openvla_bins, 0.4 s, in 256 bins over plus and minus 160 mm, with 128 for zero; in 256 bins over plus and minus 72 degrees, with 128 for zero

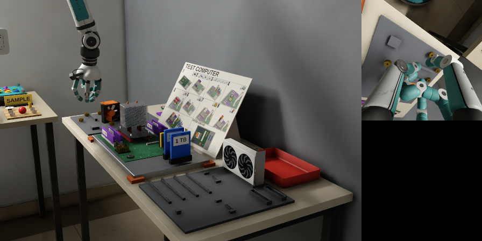R -389 -96 1782, -14 89 43, -13 -45 89, 26, tips 0 -16 147, 25 -8 147, -13 -17 93, -16 22 147, -17 -5 148. Base. Camera 555, 0 -96 -29

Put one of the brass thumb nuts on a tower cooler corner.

100 170 168 131 133 133 42 128 128 128 128 128 128 128 128 128 128 128 128 128 128 128 128 128 128
